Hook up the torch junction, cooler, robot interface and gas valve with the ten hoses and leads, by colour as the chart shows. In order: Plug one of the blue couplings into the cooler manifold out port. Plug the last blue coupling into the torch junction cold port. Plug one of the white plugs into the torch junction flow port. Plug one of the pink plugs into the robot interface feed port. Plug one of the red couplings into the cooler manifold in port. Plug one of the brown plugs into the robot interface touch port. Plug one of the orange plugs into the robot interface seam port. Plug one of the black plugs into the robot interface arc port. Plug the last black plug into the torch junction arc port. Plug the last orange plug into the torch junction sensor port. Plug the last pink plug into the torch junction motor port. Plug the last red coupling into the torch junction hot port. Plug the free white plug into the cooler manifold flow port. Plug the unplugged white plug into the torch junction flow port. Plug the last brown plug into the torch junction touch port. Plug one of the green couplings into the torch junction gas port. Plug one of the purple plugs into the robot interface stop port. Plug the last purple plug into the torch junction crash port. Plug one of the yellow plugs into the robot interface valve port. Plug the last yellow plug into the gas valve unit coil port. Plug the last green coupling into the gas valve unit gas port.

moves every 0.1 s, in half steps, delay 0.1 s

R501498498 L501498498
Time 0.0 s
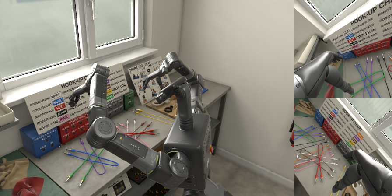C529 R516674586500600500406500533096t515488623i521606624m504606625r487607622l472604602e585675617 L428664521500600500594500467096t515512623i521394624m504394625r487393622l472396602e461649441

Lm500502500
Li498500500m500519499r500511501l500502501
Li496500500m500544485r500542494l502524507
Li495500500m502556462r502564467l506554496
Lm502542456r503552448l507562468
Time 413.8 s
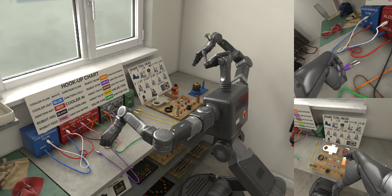C529 R604668689485579441430534563096t515488623i521606624m504606625r487607622l472604602e691670696 L449736533483597514564500577000t517462606i519447608m506455563r490458556l478459551e525692485

hold
hold
hold
hold
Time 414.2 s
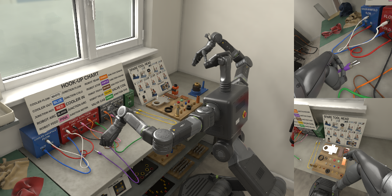C529 R604668689485579441430534563096t515488623i521606624m504606625r487607622l472604602e691670696 L449736533483597514564500577000t517462606i519447608m506455563r490458556l478459551e525692485

hold
hold
hold
hold
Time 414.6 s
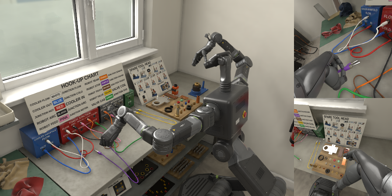C529 R604668689485579441430534563096t515488623i521606624m504606625r487607622l472604602e691670696 L449736533483597514564500577000t517462606i519447608m506455563r490458556l478459551e525692485

hold
hold
hold
L510490508500502500500
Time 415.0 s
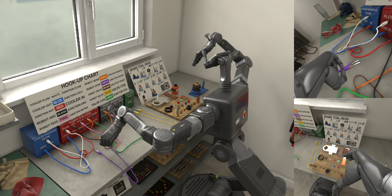C529 R604668689485579441430534563096t515488623i521606624m504606625r487607622l472604602e691670696 L449736533483597514564500577000t517462606i519447608m506455563r490458556l478459551e525692485

L521482518500506500500
L539470534500512500500
L552460547500516500500
L567450564500520500500
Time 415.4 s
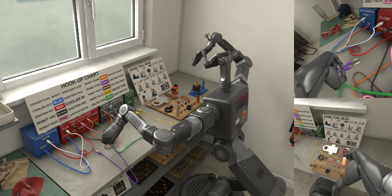C529 R604668689485579441430534563096t515488623i521606624m504606625r487607622l472604602e691670696 L452734536483597515567500575000t517462606i519447608m506455563r490458556l478459551e525692484

L574446577500522500500t502486492i503514491r500499499
L573450591500522500500t503483490i504516489e473490531
L566458602500518500500t503481488i504518487e461488551
L556470612500512498500t504478485i505520484r500499500
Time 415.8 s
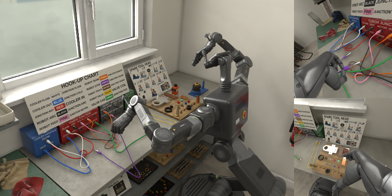C529 R604668689485579441430534563096t515488623i521606624m504606625r487607622l472604602e691670696 L466724550485597517576500565000t517462606i519447608m506455563r490458556l478459551e523691487

L545480619500508498500t504476483i506522482
L531488622500502498500i505522482l500499500
L517494621500496498500t503481487i504519486m500499499e446484618
L496502620500488498500t503482488i504518487r500500499e456468624
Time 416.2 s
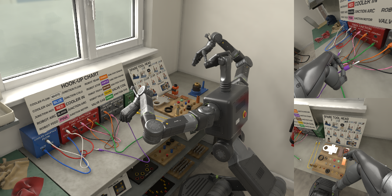C529 R604668689485579441430534563096t515488623i521606624m504606625r487607622l472604602e691670696 L475720573487598518580500560000t517462606i519447608m506455563r490457556l478458551e512689503

L476506615497480497500t502486491i503514490l500500499e467452629
L459514602497476497500t502483490i503516489e480448630
L449520588497474497500t503481488i504519487e492448621
L447526570498474499500t504479485i505521484m500500501e499466609
